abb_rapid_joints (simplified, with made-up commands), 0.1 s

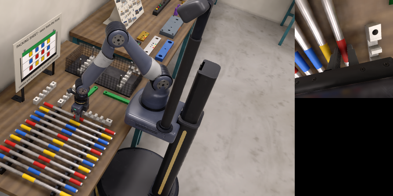R joints -34 52 100 1 27 33, 392 227 838, 0 1 -100, 1 -100 -1, 19. Torso joints 573. Base. Camera -166 1386 2137, 14 -76 -64, -91 -35 21
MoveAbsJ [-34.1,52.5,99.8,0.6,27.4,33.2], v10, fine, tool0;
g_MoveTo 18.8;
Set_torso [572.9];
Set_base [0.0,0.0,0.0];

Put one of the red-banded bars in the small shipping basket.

MoveAbsJ [-34.1,52.2,100.0,0.5,27.6,33.3], v20, fine, tool0;
g_MoveTo 0.0;
Set_base [0.0,0.1,0.0];
